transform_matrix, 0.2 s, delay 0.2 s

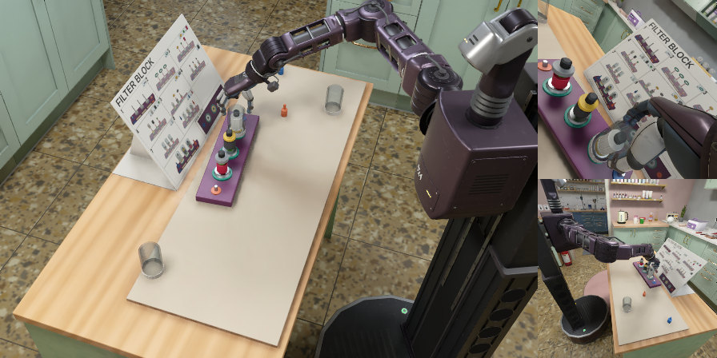R 458 -458 120, 1 0 -100, 100 -7 1, 54, tips 13 6 105, 20 72 105, 5 72 105, -9 34 55, -18 33 50. Base. Camera 562 749 1168, -11 -67 -74, -99 13 4
matrix: 0.069 0.998 0.005 0.458 0.998 -0.069 0.001 -0.458 0.001 0.005 -1.000 0.120; gripper: 0.054; thumb: 0.013 0.006 0.105; index: 0.020 0.072 0.105; middle: 0.005 0.072 0.105; ring: -0.009 0.034 0.055; little: -0.018 0.033 0.050
base: 0.000 0.000 0.000

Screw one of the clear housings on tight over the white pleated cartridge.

matrix: 0.040 0.999 0.004 0.459 0.999 -0.040 -0.001 -0.459 -0.001 0.004 -1.000 0.112; thumb: 0.012 0.006 0.105
